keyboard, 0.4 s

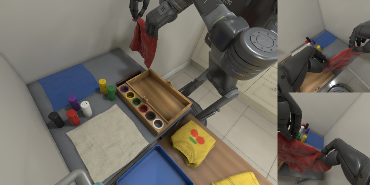R 18 318 720, -16 98 -15, -86 -21 -47, 0, tips 17 40 124, 23 51 126, 8 50 126, -13 47 122, -27 49 109. L 85 317 602, -4 94 34, 91 -11 41, 0, tips 17 -45 122, 22 -57 126, 4 -51 124, -12 -48 122, -28 -50 109. Base. Camera 608, 6 78 62, 100 -8 0

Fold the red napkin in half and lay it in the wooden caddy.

R> d11 f7 w9 k2 q2 j3 L> d14 f7 w11 k1 q2 j2
